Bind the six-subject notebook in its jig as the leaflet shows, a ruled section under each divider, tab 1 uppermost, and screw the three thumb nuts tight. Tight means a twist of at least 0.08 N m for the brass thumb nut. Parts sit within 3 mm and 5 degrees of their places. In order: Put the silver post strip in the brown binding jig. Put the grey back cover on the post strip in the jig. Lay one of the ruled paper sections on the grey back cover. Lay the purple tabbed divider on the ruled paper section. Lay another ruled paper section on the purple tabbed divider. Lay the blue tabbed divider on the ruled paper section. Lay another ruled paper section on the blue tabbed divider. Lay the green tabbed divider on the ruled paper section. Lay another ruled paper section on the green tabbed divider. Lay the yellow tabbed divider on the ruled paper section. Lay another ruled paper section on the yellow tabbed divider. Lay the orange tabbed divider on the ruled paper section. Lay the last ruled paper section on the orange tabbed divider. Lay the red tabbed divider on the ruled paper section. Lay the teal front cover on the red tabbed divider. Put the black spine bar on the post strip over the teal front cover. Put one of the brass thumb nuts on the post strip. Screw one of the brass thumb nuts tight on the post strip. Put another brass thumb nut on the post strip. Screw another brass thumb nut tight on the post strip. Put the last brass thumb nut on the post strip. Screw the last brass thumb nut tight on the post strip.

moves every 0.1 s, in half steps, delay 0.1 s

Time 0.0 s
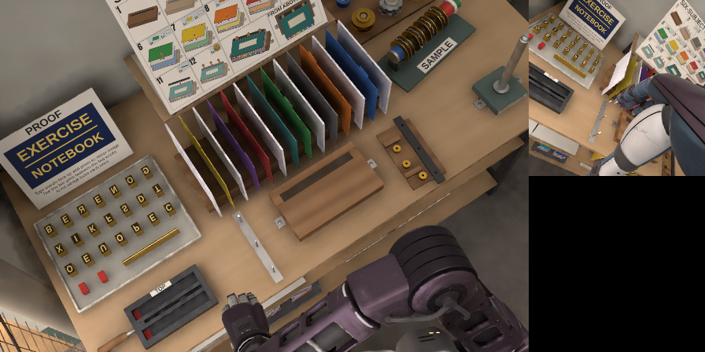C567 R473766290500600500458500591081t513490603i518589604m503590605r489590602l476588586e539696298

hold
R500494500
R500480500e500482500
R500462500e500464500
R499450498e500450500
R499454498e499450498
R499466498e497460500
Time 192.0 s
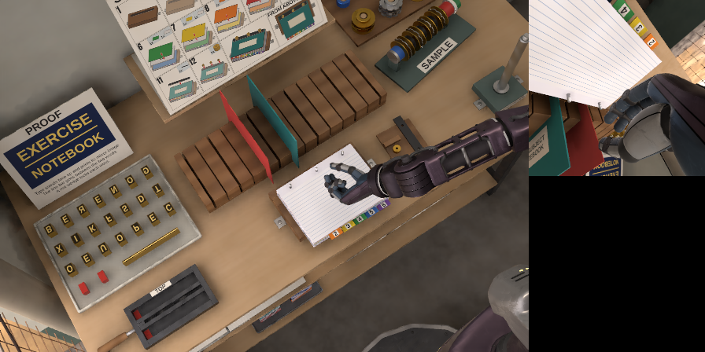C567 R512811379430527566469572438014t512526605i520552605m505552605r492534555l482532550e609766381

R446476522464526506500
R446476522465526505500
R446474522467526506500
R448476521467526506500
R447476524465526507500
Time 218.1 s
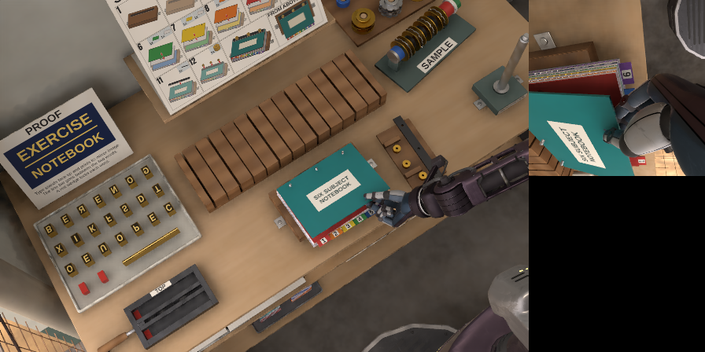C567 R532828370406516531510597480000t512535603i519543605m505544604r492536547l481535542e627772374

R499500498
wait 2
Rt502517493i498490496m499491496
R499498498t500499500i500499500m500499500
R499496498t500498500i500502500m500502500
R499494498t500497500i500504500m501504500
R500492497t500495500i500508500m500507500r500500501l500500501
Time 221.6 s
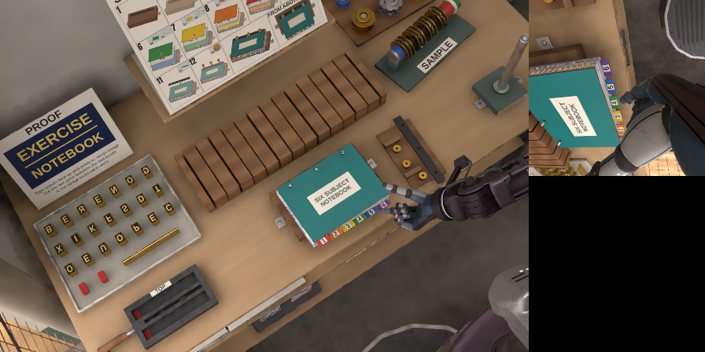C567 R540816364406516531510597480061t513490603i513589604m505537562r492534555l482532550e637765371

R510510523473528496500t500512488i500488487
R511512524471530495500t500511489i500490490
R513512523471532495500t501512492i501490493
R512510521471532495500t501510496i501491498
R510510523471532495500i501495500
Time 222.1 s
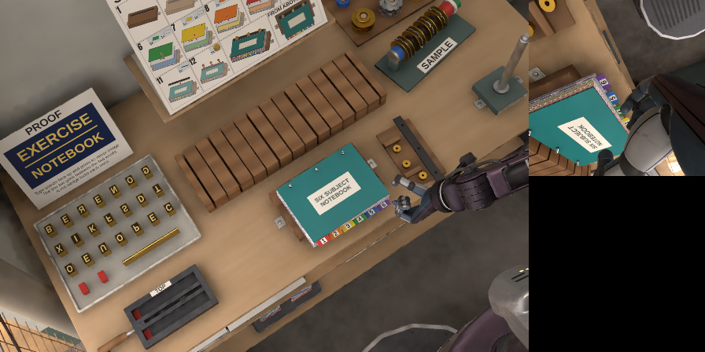C567 R543819370416528547506590457027t513512592i513566592m505537562r492534555l482532550e638764371

R510510523469532494500t500503500i500495500
R511512524469532494500i500497500
R510512523471530495500
R511510524471530495500t500502500i500499500
R511510524471530495500t500502499i500496499
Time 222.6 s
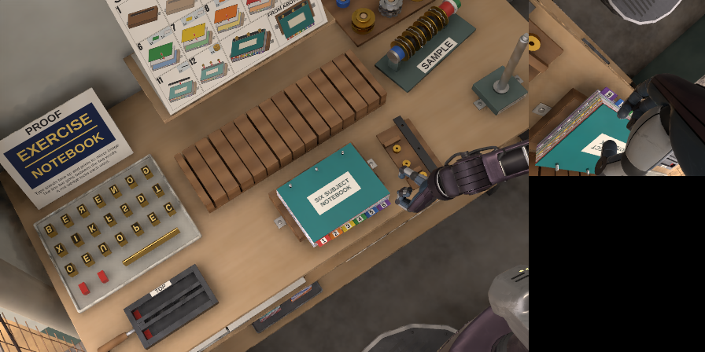C567 R547822376431544558495577436017t514518591i514559592m505537562r492534555l482532550e638763371

R511510524471532495500t500502500i500499500e497490502
R511512524471532495500t501503499i501497499
R510510525469532494500t501500500i500502500
R511512524469530494500
R510510525471532495500t500499501
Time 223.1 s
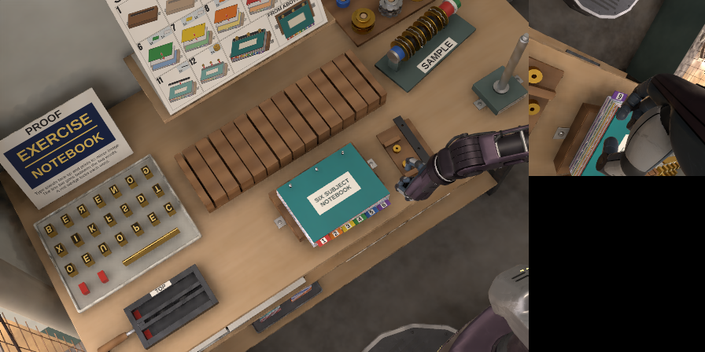C567 R550825382448561560480560423013t514521590i515557591m505537562r492534555l482532550e637761372

R513512526472532494500
R511510527472532494500
R511510527471530495500
R511510527471530495500
R511512527471530495500
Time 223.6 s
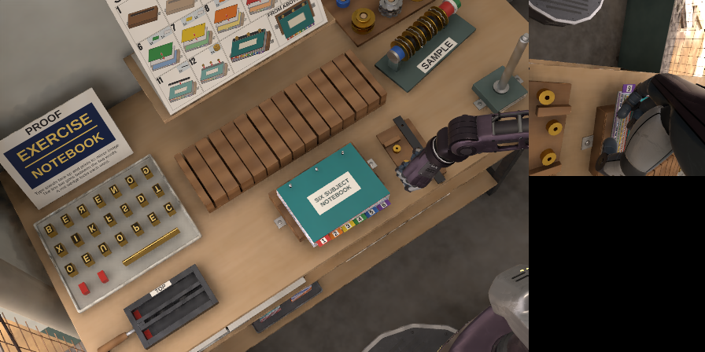C567 R553828387465575556464544418015t514520591i514559591m505537562r492534555l482532550e636761372

R511512527471532495500
R511512527469532494500
R513512526469532494500
R511512527471532495500
R513512526472530494500
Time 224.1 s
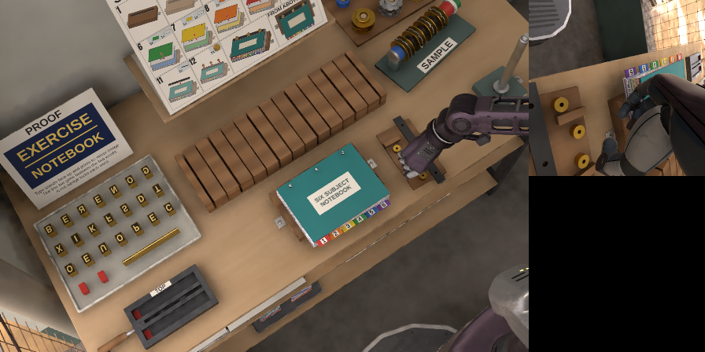C567 R557831394481589542444525421015t514520591i514559591m505537562r492534555l482532550e633763374

R512512528472530494500
R512510528471532495500
R512512528471532495500
R514512527471532495500
R514516527471530495500
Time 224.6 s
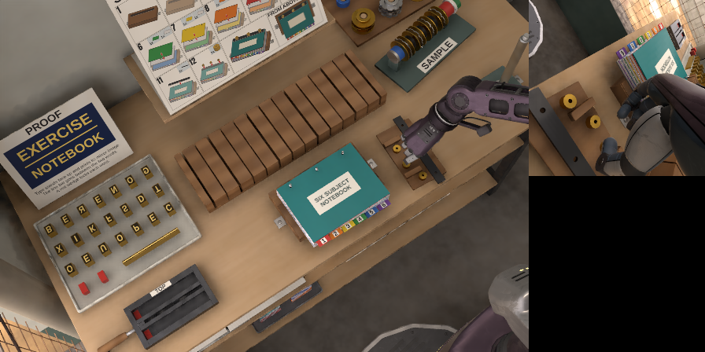C567 R561835401494598521425509435015t514520591i514559591m505537562r492534555l482532550e630765375

R512518528471532495500
R511528524476526496500e470516511
R507542515485516497500
R504540505495508497500
R502526499
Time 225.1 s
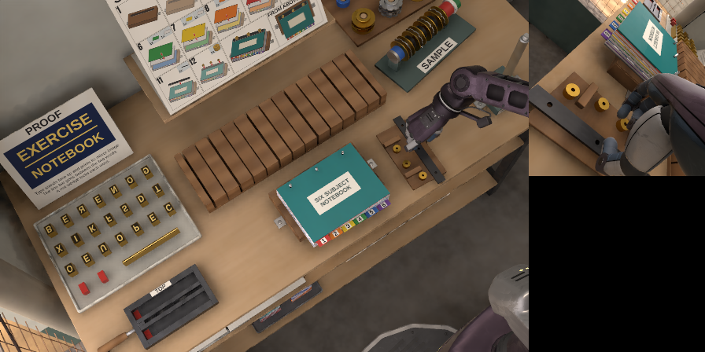C567 R564840406499600501413500451015t514520591i514559591m505537562r492534555l482532550e624769377

hold
hold
hold
R497510500
R497520502500498500500
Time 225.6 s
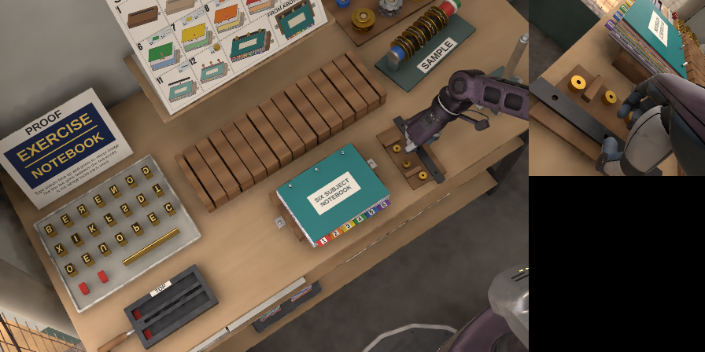C567 R564844406500600500412500453015t514520591i514559591m505537562r492534555l482532550e623770377

R497526502
R497524502
R497520500
R499514498
R500508497501500502500
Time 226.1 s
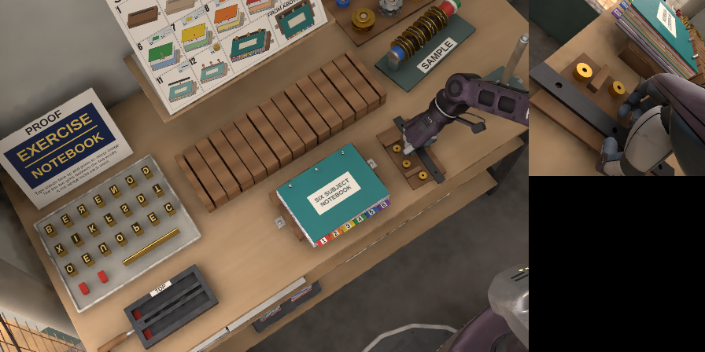C567 R564849407500600500412500452015t514520591i514559591m505537562r492534555l482532550e619774377

R500502497
hold
hold
Rt500505500i500496501
R499500498
Ri500495501
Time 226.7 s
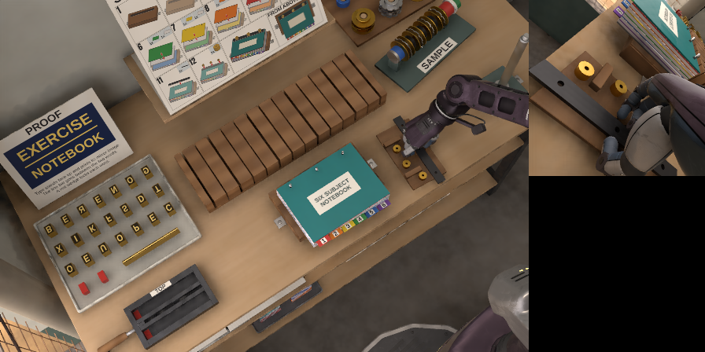C567 R563850407500600500412500452012t514522591i514557591m505537562r492534555l482532550e619774377

R499502498i500495500
Rt500499500i501495500
Rt500499499i500498499
R502502499t500502498i500497498m500500498r500500499l500501499
Rt501506497i501495497m500500497r500500498l501500498
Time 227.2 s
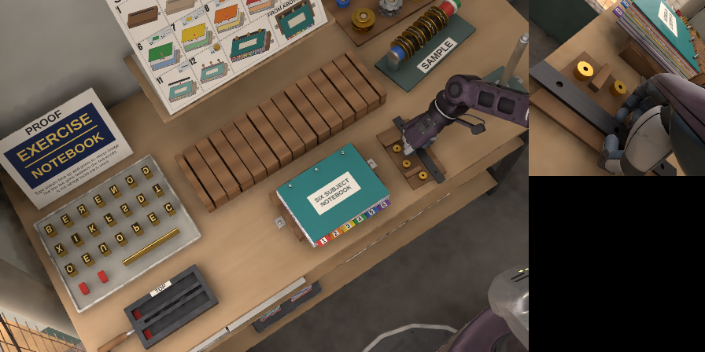C567 R563850407500600500412500452009t514523591i515553591m505537562r492534555l482532550e619774377

hold
Rt501506498i501494498m500500497r500500498l501500498
Rr500500498l500500498
Rm500500497r500500498l500500498
Rr500500498l500500498
hold
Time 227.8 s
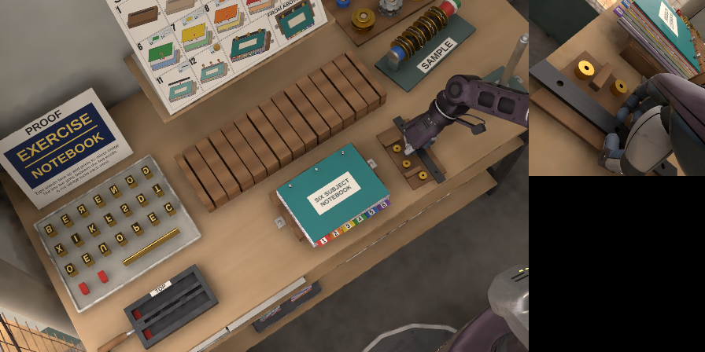C567 R563851407500600500412500452008t515525590i515553591m505537557r492534551l483533546e619774377

R499494498m500500498r499500498l500500498
R500486497
R499474498m500500498r500500498l500501499
R499464498
R499448498
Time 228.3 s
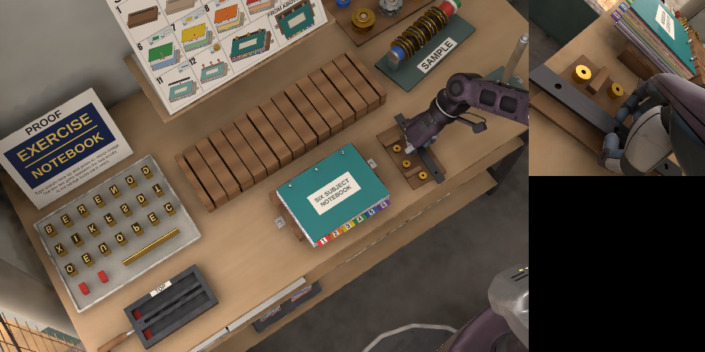C567 R564848407500600500412500452008t515524590i515553591m505537554r492534549l482533544e620773377

R500430497t500507497i501493497m500501499r500501499l500501499
R492418496500506500500
R479418493500514500500
R463436489499526498500e514468499
R450458486500534500500r499501499e507472502
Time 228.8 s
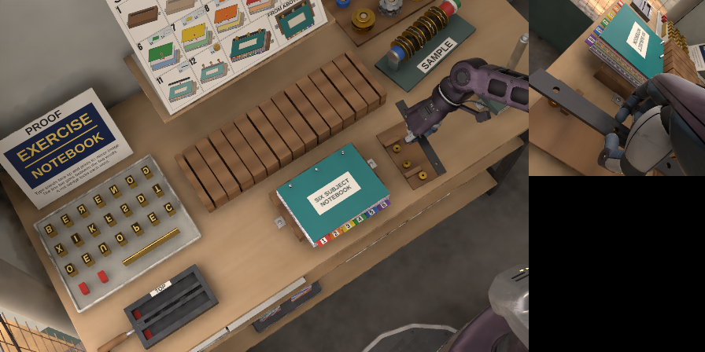C567 R561832407500600501410500457008t515524590i515553591m505538553r492535548l482534543e626766376

R444480484498540501500
R441492483498542501500
R441494483498544501500
R441496483500544500500
R441496483501544502500
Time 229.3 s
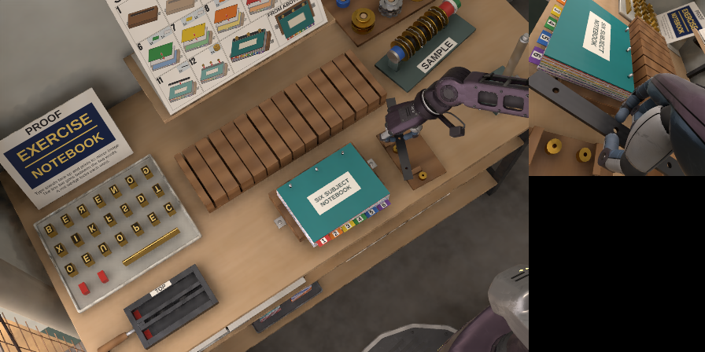C567 R548828403500600500401500489008t514524590i515553591m505538553r491536547l482535543e625762377

R441496483500544500500
R439496482500544500500
R441496483500544500500
R441496483500544500500
R441496483500544500500
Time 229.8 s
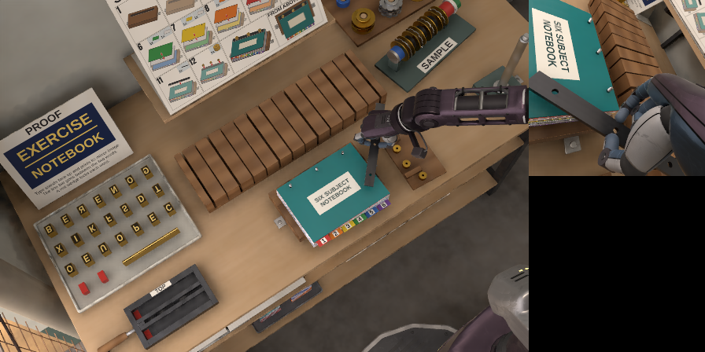C567 R535827400500600500403500523008t514524590i515553591m505538553r491536547l482535543e618760380

R439496484500544500500
R439496484501544502500
R439494484501546502500
R441494483501546502500
R441496483500544500500
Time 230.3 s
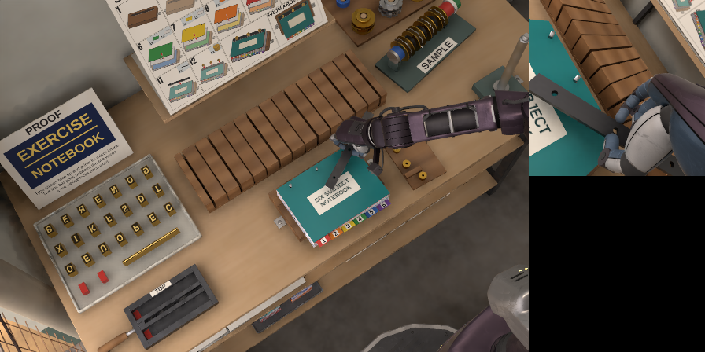C567 R521827397500600500417500556008t514524590i515553591m505538553r491536547l482535543e607763382

R441496483500542500500
R444496484500542500500
R444496484500542500500e424510491
R456496486501534502500e437504491
R473498491502520499500
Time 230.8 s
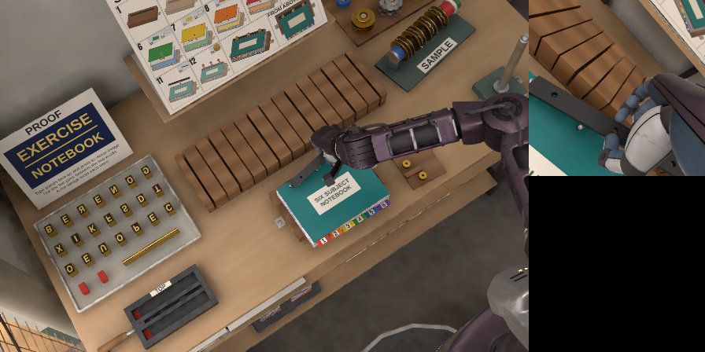C567 R509826394500600499438501579008t514524590i515553591m505538553r491536547l482535543e590767381

R491498495502508499500
R498498497
hold
hold
R499504493492500509500
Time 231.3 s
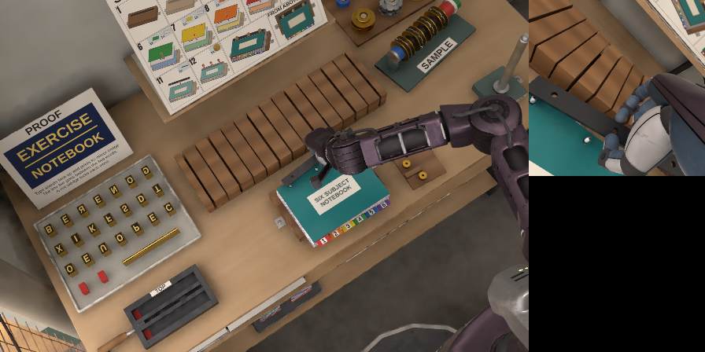C567 R505826393500600500446500584008t514524590i515553591m505538553r491536547l482535543e584767380

R498510488484500518500
R500516484477502526500
R498518484477502526500
R498520488482500519500
R498518491489500512500
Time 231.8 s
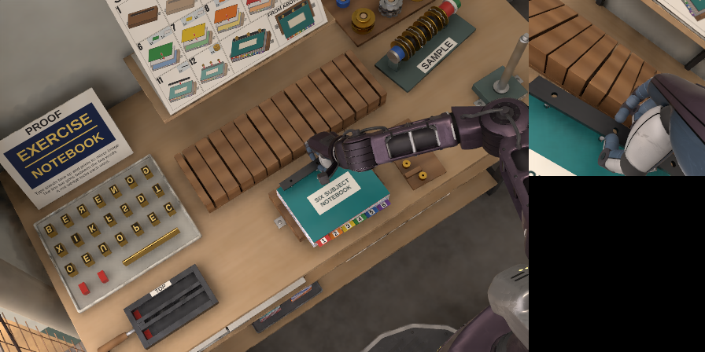C567 R504829390485598486446504584008t514524590i515553591m505538553r491536547l482535543e590770380

R499512496
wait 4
R500498497
hold
R500496497
hold
hold
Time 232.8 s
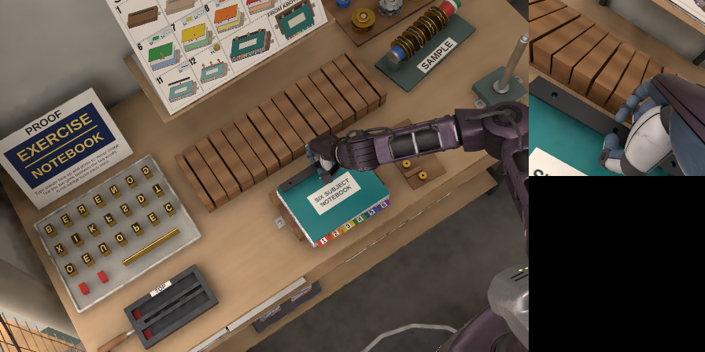C567 R504831390482597482446505584008t514524590i515553591m505538553r491536547l482535543e591772380

hold
R500500497
R500502497
R500506497
R500508497
R500508497
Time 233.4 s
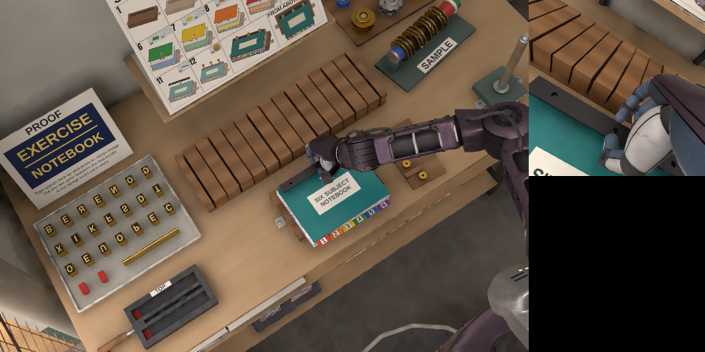C567 R504832390482597482446505584008t514524590i515553591m505538553r491536547l482535543e591773380

R499508496
R500508497
R499510498
R499508498
R500506497
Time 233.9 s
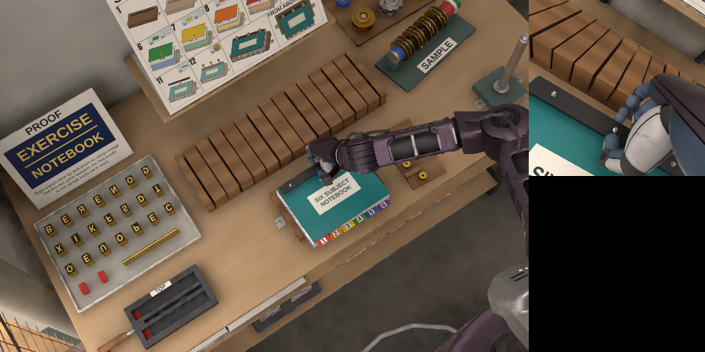C567 R504834390482597482446505584008t514524590i515553591m505538553r491536547l482535543e591774379

R500502497
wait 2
Rt501504499i501497499
Rt501500500i500499500
Rt500498500i500502500
Rt499495501i499505500
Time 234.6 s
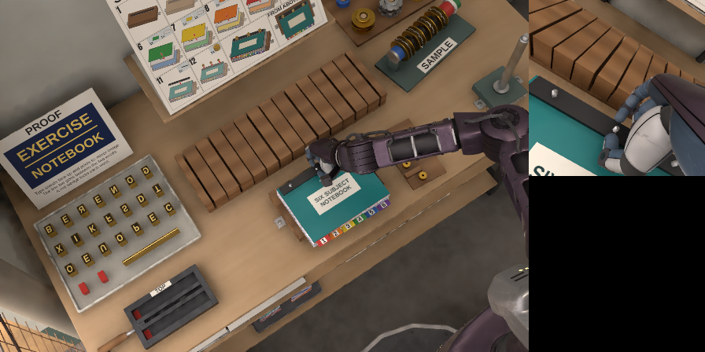C567 R504834390482597482446505584008t515524591i515553592m505538553r491536547l482535543e591774379

Rt499495500
Rt499498500i499504500m500499503r500499502l500499502
Ri500502500m500499506r500498505l500499504
Rm500498506r500500504
Rm500500505r500500502
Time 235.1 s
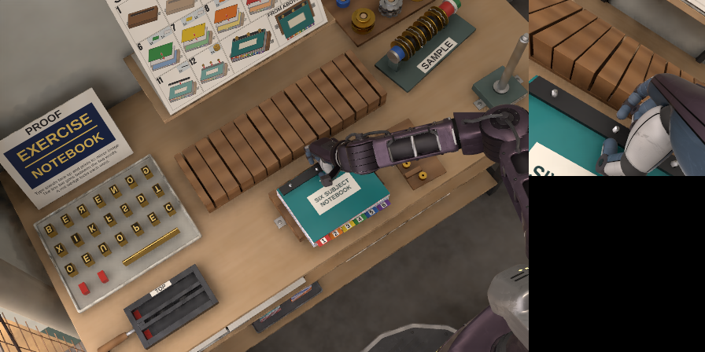C567 R504834390482597482446505584015t514520591i514558592m505537554r491535548l482534544e591774379

Rm500500504r500500502l500500501
R500498497l500500501
R500496497
R500494497r500500502l501500501
R499492498l501500501
